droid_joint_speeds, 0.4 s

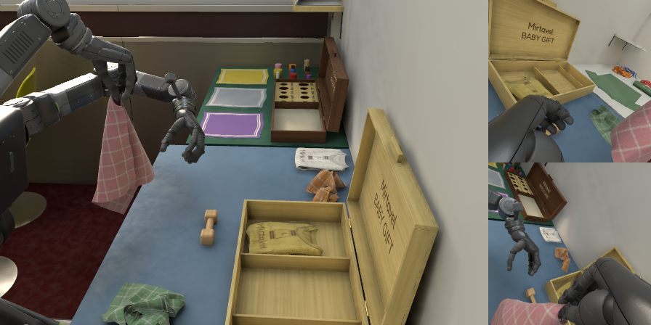R joints 144 27 -82 90 -72 79 -146, 444 -7 1217, 9 7 -99, 78 62 11, 0, tips 12 39 126, 22 51 126, 4 50 127, -13 46 122, -27 49 109. L joints 110 62 -99 94 153 -49 3, 510 159 995, -39 -78 -50, -89 45 0, 60, tips 15 -9 124, 21 -84 126, 4 -84 125, -13 -85 122, -27 -87 109. Torso joints 180. Base. Camera 796 -957 1561, -8 88 -47, 100 8 -1

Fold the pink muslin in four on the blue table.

[-0.13, -0.04, 0.12, -0.08, 0.13, -0.05, -0.36, 1.00, 0.000, 0.000, 0.000, 0.000, 0.000, 0.000, 0.000, 0.000, 0.000, 0.000, 0.000, 0.000, 0.000, 0.000, 0.000, -0.32, -0.22, 0.32, -0.39, 0.12, -0.39, -0.17, 0.37, 0.000, 0.000, 0.000, 0.000, 0.000, 0.000, 0.000, 0.000, 0.000, 0.000, 0.000, 0.000, 0.000, 0.000, 0.000, 0.002, 0.000, 0.000, 0.000]
